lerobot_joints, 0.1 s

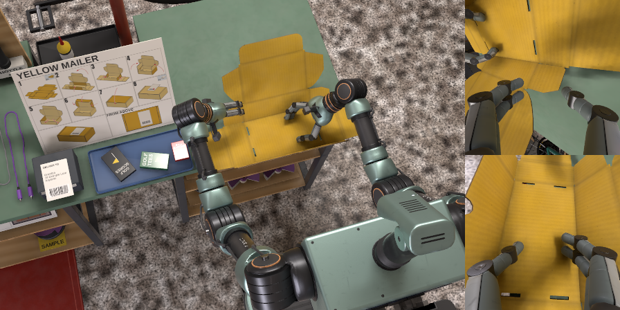R joints 24 -8 76 29 -96 0, 547 -39 863, 1 59 -80, 99 10 9, 60, tips 0 -39 146, 12 38 147, -12 38 147. L joints 33 6 71 40 -90 -94, 631 157 907, 22 -56 -80, 17 83 -53, 60, tips 0 39 145, 12 -37 146, -12 -38 147. Torso joints 751. Base. Camera -61 409 2583, 31 -13 -94, -28 -96 4
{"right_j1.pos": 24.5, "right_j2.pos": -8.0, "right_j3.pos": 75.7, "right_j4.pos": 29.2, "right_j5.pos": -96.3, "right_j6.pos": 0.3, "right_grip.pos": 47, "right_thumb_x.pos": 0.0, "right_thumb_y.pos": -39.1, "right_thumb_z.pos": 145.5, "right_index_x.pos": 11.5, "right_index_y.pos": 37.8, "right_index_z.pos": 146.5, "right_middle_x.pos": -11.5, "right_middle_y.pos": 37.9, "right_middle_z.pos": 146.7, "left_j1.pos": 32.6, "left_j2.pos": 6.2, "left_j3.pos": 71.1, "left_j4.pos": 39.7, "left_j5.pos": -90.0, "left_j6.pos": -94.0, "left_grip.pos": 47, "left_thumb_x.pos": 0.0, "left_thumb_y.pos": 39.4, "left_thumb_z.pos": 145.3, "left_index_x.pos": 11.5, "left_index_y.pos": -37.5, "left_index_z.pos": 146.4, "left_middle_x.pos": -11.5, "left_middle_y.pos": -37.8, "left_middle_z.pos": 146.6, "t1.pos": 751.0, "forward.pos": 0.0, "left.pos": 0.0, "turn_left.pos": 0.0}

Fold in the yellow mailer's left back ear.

{"right_j1.pos": 23.9, "right_j2.pos": -8.0, "right_j3.pos": 74.7, "right_j4.pos": 28.8, "right_j5.pos": -94.6, "right_j6.pos": -0.7, "right_grip.pos": 36, "right_thumb_x.pos": 0.0, "right_thumb_y.pos": -34.2, "right_thumb_z.pos": 146.2, "right_index_x.pos": 11.5, "right_index_y.pos": 37.7, "right_index_z.pos": 146.6, "right_middle_x.pos": -11.5, "right_middle_y.pos": 37.1, "right_middle_z.pos": 146.4, "left_j1.pos": 32.4, "left_j2.pos": 4.4, "left_j3.pos": 67.2, "left_j4.pos": 37.7, "left_j5.pos": -85.6, "left_j6.pos": -96.0, "left_grip.pos": 47, "left_thumb_x.pos": 0.0, "left_thumb_y.pos": 39.2, "left_thumb_z.pos": 145.2, "left_index_x.pos": 11.5, "left_index_y.pos": -37.7, "left_index_z.pos": 146.3, "left_middle_x.pos": -11.5, "left_middle_y.pos": -37.4, "left_middle_z.pos": 146.6, "t1.pos": 750.3, "forward.pos": 0.0, "left.pos": -0.1, "turn_left.pos": 0.0}
